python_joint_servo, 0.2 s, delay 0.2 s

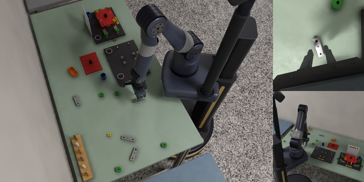R joints -36 44 121 -1 14 9, 297 171 865, 1 0 -100, 47 -88 0, 35. Torso joints 584. Base. Camera 214 857 2134, 6 -49 -87, -99 -12 -1
arm.servo_j([-0.625, 0.773, 2.112, -0.012, 0.245, 0.152])
arm.gripper.move(0.035)
torso.move(0.584)
base.move(0.000, 0.000, 0.000)

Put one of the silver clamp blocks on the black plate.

arm.servo_j([-0.636, 0.797, 2.131, -0.008, 0.205, 0.158])
